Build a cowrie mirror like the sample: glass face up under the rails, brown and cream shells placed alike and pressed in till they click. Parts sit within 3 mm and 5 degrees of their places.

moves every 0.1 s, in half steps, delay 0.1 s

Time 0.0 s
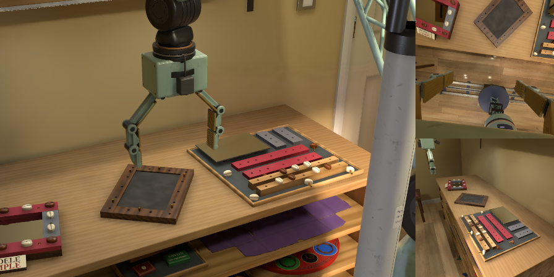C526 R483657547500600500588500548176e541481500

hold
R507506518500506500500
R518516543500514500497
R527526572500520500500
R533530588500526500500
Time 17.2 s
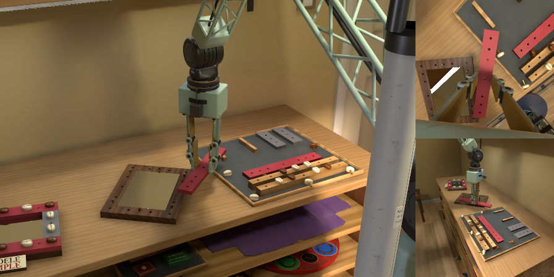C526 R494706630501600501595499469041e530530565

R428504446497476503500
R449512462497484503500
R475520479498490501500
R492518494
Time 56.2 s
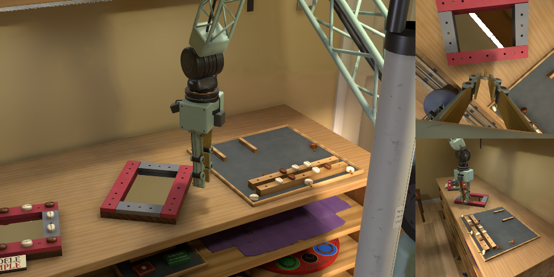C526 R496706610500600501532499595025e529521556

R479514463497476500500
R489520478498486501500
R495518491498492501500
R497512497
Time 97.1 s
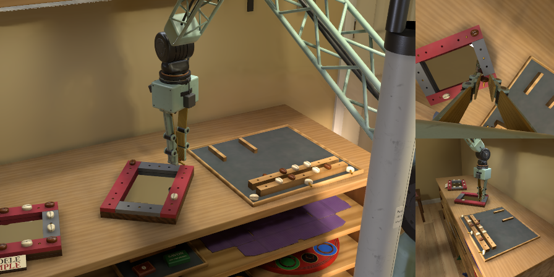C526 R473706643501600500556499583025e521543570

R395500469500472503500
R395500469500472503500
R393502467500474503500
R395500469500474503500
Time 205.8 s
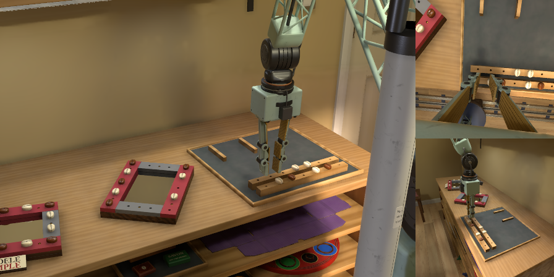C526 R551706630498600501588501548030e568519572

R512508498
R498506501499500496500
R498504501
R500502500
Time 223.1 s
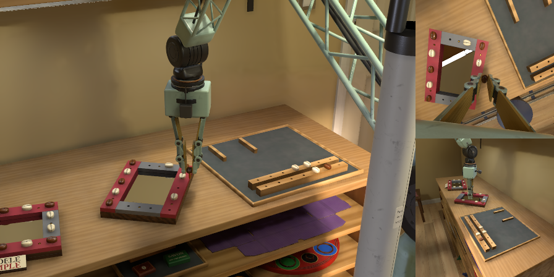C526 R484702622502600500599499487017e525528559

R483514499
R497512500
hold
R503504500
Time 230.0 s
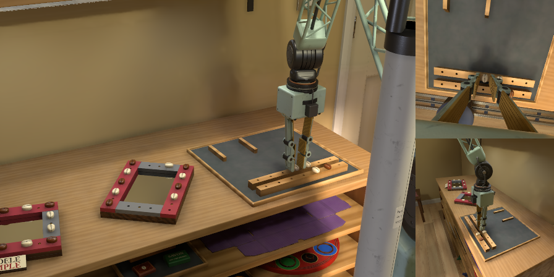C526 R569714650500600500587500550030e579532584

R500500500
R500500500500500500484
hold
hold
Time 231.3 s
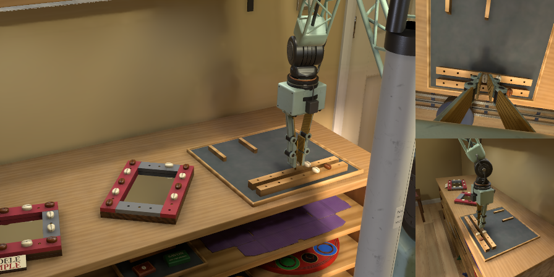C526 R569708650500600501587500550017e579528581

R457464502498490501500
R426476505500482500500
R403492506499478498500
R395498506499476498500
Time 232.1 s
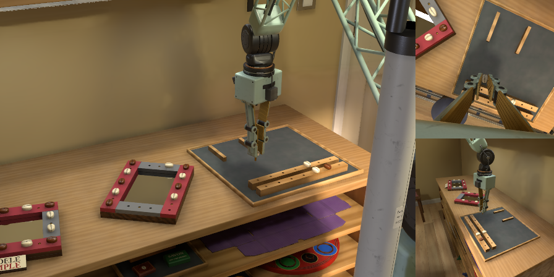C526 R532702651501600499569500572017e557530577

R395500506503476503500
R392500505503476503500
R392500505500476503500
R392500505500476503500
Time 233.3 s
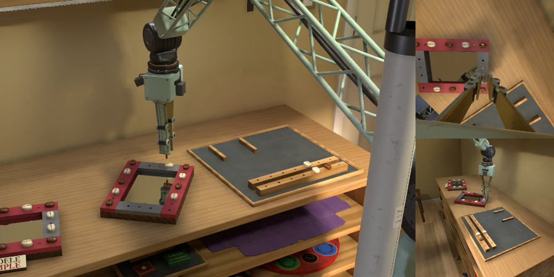C526 R465702653501600499523500597017e518551573

R430508504503484503500
R462514501
R487514500501496504500
R497510500
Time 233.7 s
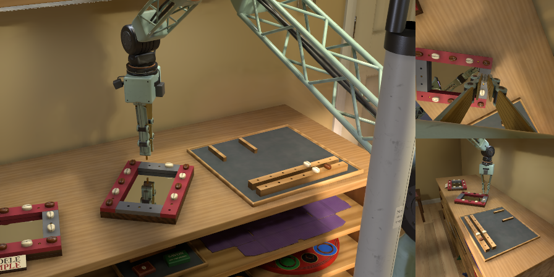C526 R454704654501600500516500599017e513557572

R501506502
R500504500
R500504500
hold
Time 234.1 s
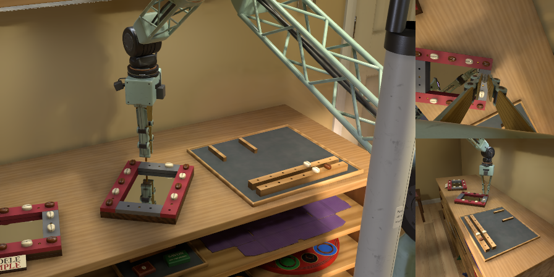C526 R454705654500600500515500599017e513557573

hold
hold
R510502497
R517506496500502500500
R514512498
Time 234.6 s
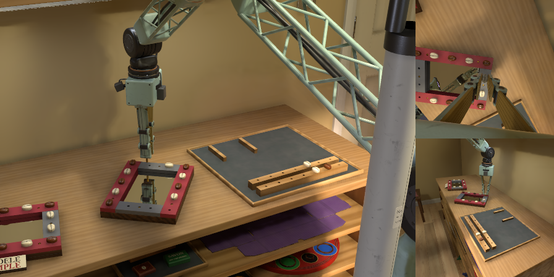C526 R456706653500600500516500599017e514556573

R506518500
R502528499
R500530500
R500526500
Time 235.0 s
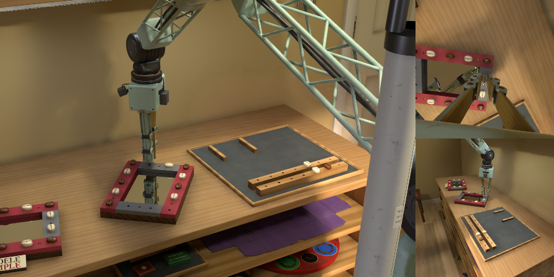C526 R457711653500600500516500599017e513559574

R500520500500500500510
R500510500500500500508
hold
hold
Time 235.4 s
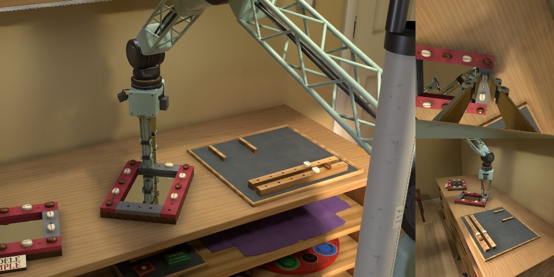C526 R457714653500600500516500599025e513561575

hold
hold
R498484501
R497472500500500500475
R499474498
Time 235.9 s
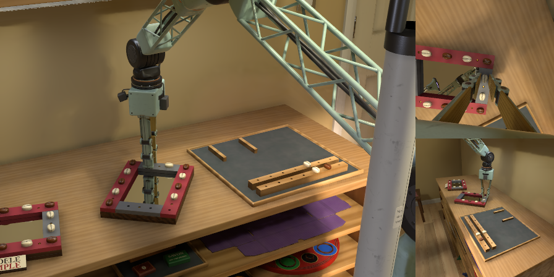C526 R457712654500600500516500599025e513559574

hold
hold
hold
hold
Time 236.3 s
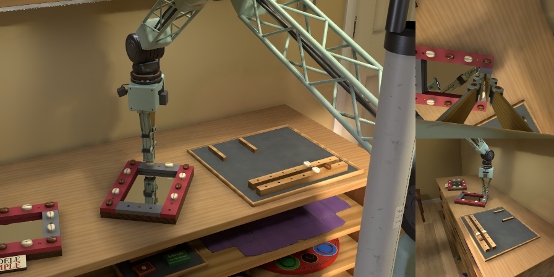C526 R457709653500600500516500599000e513558574

R498502501
R498514501
R500528500
R500536500
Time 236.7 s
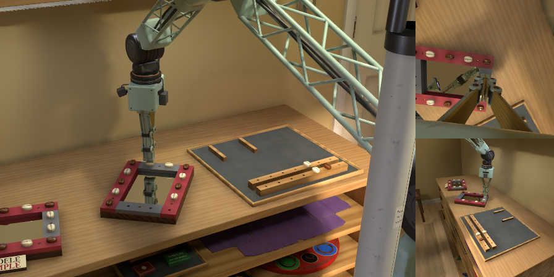C526 R456711653500600500516500599000e513560574

R502540499
R502542499
hold
hold
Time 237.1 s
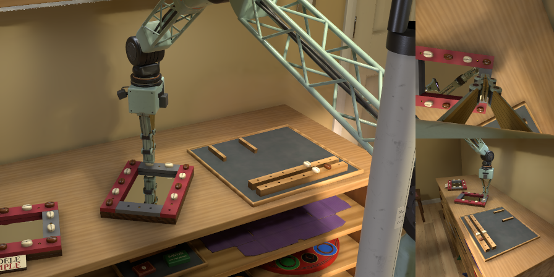C526 R456712653500600500516500599000e513560575

R502518499
R506496500
R530484498500506500500
R560476499500512500507
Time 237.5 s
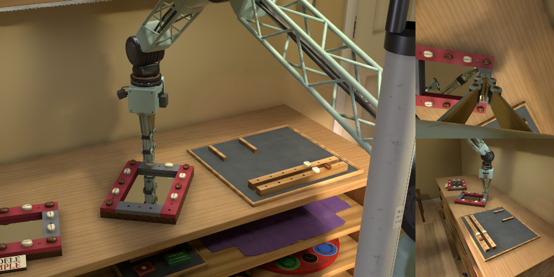C526 R457711653500600500516500599000e514558574

R588480502500518500500
R603492501500522500509
R612500499500524500500
R615498499499524498503
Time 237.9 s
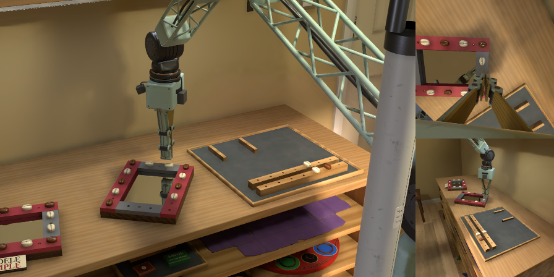C526 R476708654499600501530499595008e526547575

R613498501499524498500
R612500502497522497503
R613498501497522497500
R613500501497524497503
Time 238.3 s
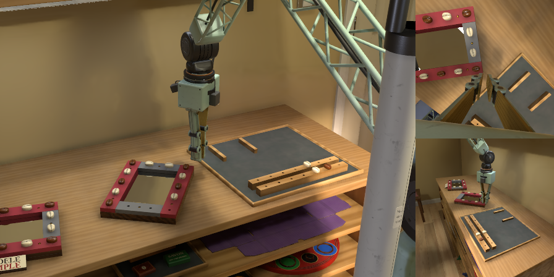C526 R500708654499600501546500589013e540540578

R613500501499524498500
R612498502499524498503
R613500501497524497500
R613500501497524497503
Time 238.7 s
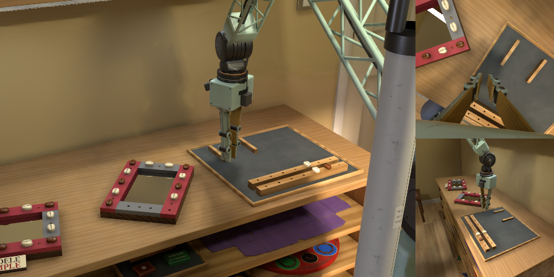C526 R524708654498600500561501579019e554535580

R612500499500522497500
R612500499500522497504
R613500501499524496500
R612500502497524497500
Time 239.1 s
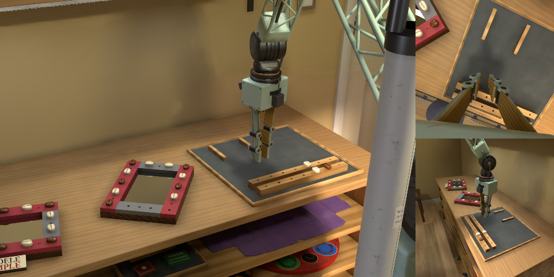C526 R548708655499600501573501568026e569532582

R612494499499524498500
R609488502500522497504
R595490501500520497500
R574498500499516496500
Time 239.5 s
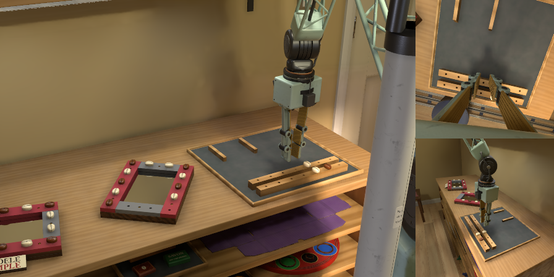C526 R571706655498600501584501555030e583529583

R544506499
R516508500
R499508498
R496506501
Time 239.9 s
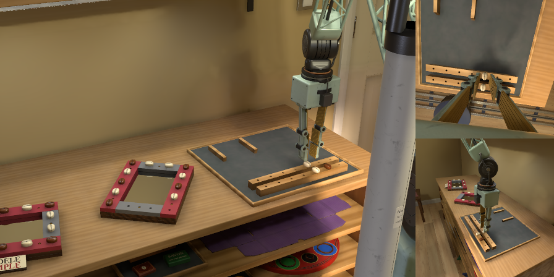C526 R579707655499600500587500550030e586530584

R498504501500500500500
hold
hold
hold
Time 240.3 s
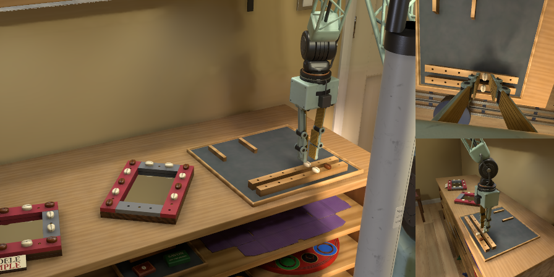C526 R579708655500600500587500550030e586530584

hold
R500512500
R500522500
R500528503
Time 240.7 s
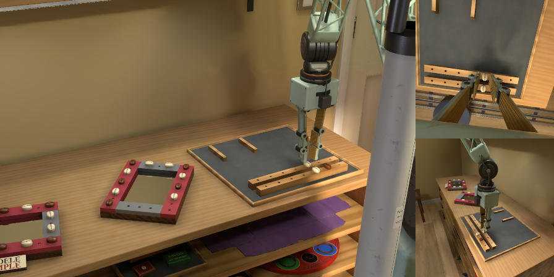C526 R579711655500600500587500550030e586532585

R500522503
R500514500
R500508497
hold
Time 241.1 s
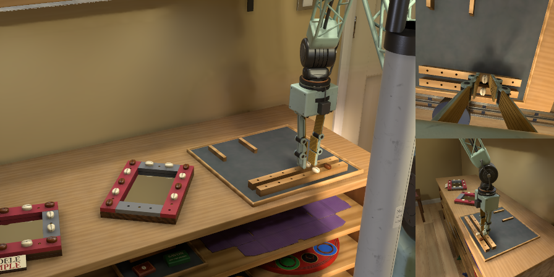C526 R579714656500600500587500550030e586534587

hold
hold
R500500500500500500484
hold
hold
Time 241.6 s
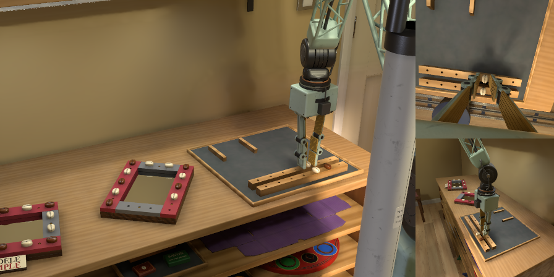C526 R579714656500600500587500550023e586534587

hold
hold
R500500500500500500494
hold
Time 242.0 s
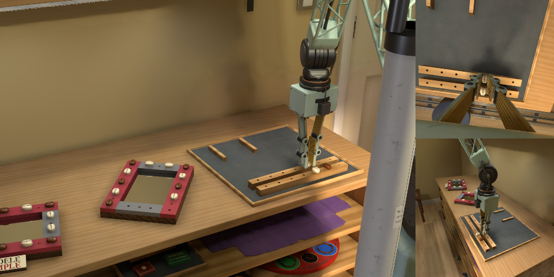C526 R579714656500600500587500550017e586534587

hold
R500482500
R500464500
R496448498
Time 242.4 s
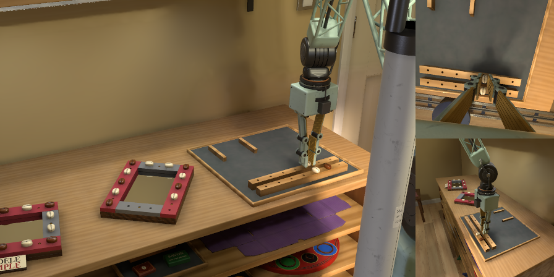C526 R579710655500600500587500550017e586531585

R485450495500498500500
R455464478499490498500
R425480461499484498500
R406494451499480498500
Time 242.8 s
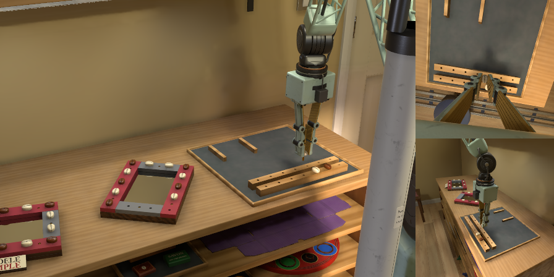C526 R570703651500600501583500555017e581525579

R401496448500478500500
R399500449498478501500
R398500448497478503500
R399500449497478503500
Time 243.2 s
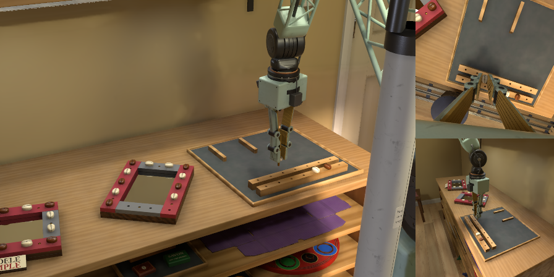C526 R549702640501600501573498568017e566521573

R401500448497478503500
R401500448497480503500
R399502449497480503500
R398500448497478503500
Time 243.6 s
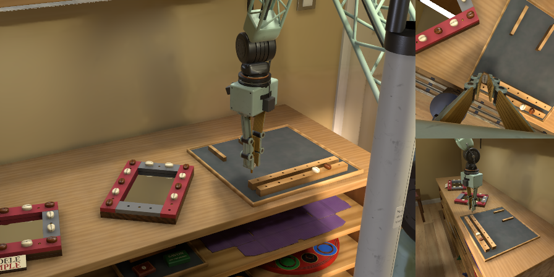C526 R528702629501600501562499578017e552520567

R399500446500478503500
R399500446500478503500
R401500448500478503500
R399500449497478503500
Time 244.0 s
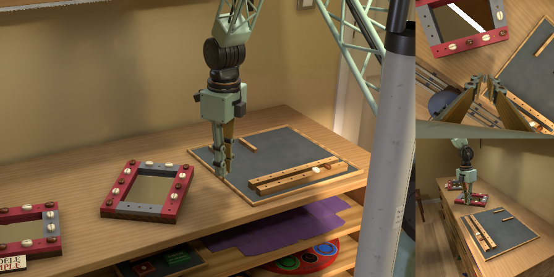C526 R507702617501600501548498588017e538519560

R399498449497480503500
R399500449498478504500
R399500449498478504500
R399500449500478503500
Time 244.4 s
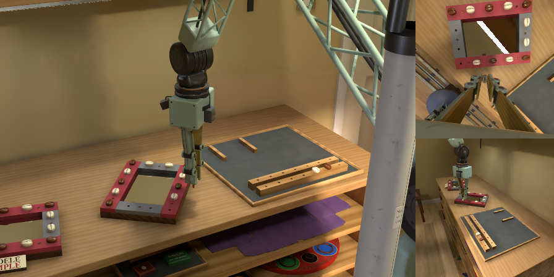C526 R486702606501600501534499594017e525520552

R399500449498480501500
R402500449498480501500
R410502453498480504500
R433508465498486504500
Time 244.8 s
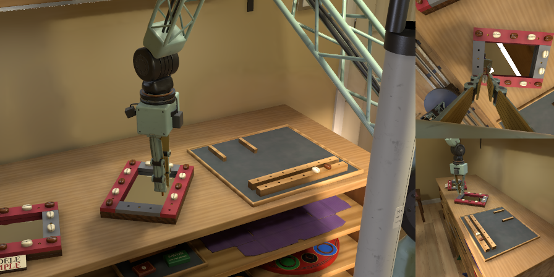C526 R466702595501600501519499598017e513522544

R460514481498492504500
R485514495
R497510500
R501506502
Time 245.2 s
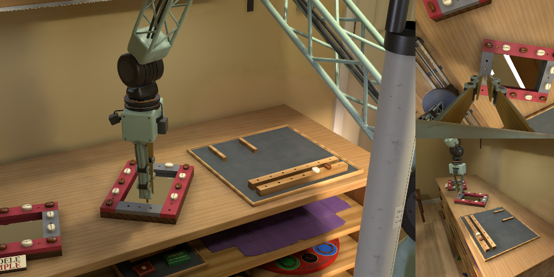C526 R461705593500600500516500599017e509525543

R500506500
hold
hold
hold
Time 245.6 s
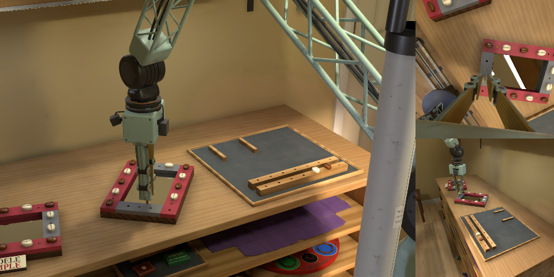C526 R461705593500600500516500599017e509525544

R509502498
R515506496500498500500
R513512497
R504518499
R501526502
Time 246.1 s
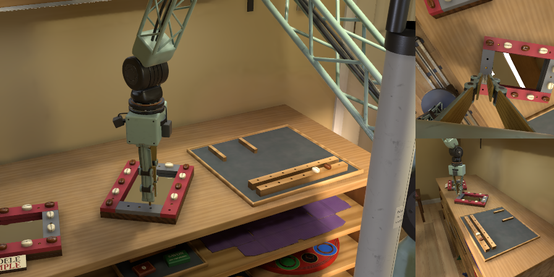C526 R463707592499600500515500599017e510526545

R501530502
R500526500
R500518500501500502510
R500512500502500499508
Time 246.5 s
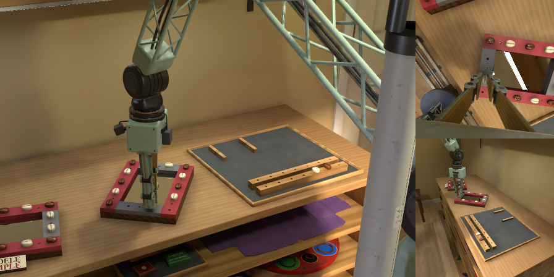C526 R463712592500600500515500599017e508529547

hold
R500500500500500500500
hold
hold
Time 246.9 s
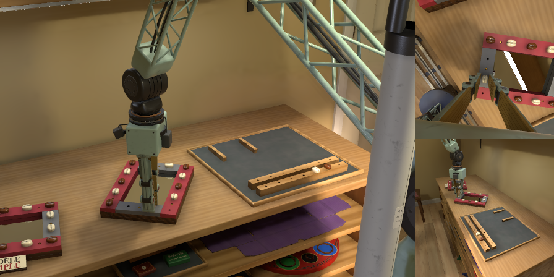C526 R463713592500600500515500599025e507530547

hold
R500484500
R500472500500500500475
R500474500
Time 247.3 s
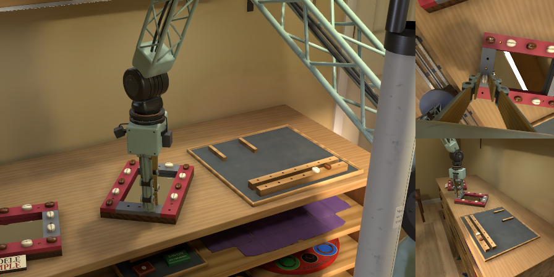C526 R463712592500600500515500599025e509528546

hold
hold
hold
hold
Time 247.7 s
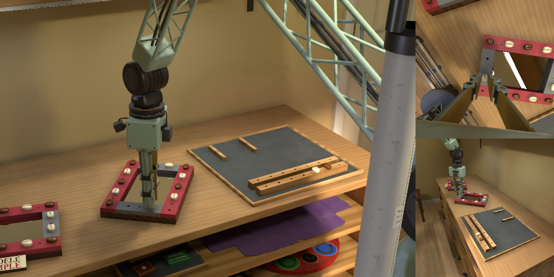C526 R463709592500600500515500599008e509527545

hold
hold
R500502500
R500514500
